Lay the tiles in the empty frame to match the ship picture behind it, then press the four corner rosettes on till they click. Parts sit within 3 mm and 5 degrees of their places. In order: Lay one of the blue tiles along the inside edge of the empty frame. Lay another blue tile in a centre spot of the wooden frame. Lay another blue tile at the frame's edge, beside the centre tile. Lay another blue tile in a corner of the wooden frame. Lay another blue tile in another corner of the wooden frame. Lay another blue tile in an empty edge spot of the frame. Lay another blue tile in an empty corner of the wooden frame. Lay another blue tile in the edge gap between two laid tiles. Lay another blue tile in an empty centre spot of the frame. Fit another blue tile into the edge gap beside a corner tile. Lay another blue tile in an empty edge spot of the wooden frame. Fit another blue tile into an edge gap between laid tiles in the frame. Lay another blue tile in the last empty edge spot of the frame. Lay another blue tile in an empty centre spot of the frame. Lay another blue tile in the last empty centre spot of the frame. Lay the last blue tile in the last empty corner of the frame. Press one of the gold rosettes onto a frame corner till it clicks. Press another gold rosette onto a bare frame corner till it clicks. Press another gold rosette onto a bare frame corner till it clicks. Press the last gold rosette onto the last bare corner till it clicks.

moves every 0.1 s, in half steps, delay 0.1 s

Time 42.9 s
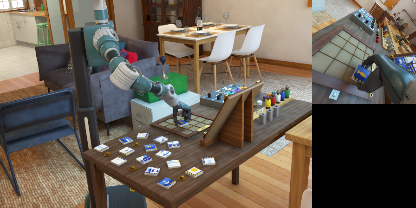C520 R519687699499600500582501557050t514514624i524580626m506580625r490543556l478542551e458597625

R495498585500578497500
R495498583498578499500
R492498583500578500500
R491500584500578500500e526612617
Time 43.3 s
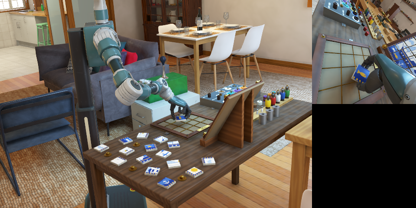C520 R518687716499600501600501507050t514514624i524580626m506580625r490543556l478542551e460619636

R491500584497578500500t502515498
R491500582497576500500
R490502579499572502500
R491510569499562502500
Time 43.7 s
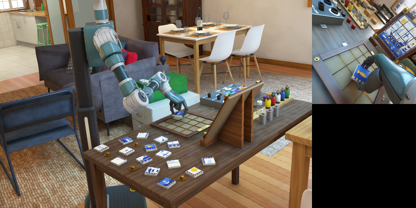C520 R517686732500600501590501456050t515514624i524580626m506579625r490543556l478542551e464641661

R494518556499550502500e506534603
R496524536497532500500e504518566
R496528517498516499500e500508531
R496522505
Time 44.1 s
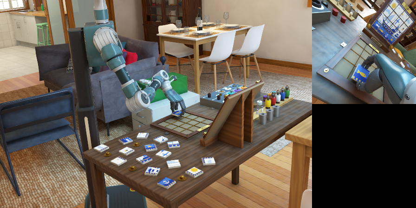C520 R516690742499600500572500430050t515514624i524580626m506579625r490543556l478542551e465649682

R497512500
hold
hold
Rt500514498
R499502504500498500500t500507500i500497500m500496500
